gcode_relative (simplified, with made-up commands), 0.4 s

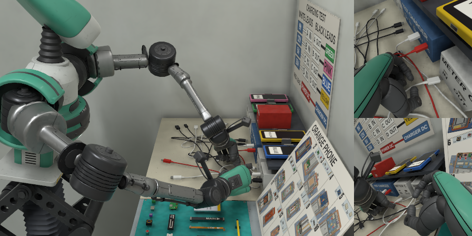R 571 -12 87, -7 93 -37, 95 18 27, 6, tips 17 31 106, 18 62 108, 6 43 74, -10 40 66, -21 39 60. L 600 172 5, 37 -9 -92, -4 -100 8, 5, tips 18 -33 106, 18 -61 108, 6 -43 74, -10 -40 66, -21 -39 60. Base. Camera 503 -1185 714, -8 93 -36, 100 8 -2

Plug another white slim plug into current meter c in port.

T1 G91 G1 X0.0 Y0.0 Z0.0 A0.0 B0.0 C0.0 S6.6
T2 G91 G1 X0.7 Y-0.4 Z-9.5 A0.0 B0.0 C0.0 S4.8
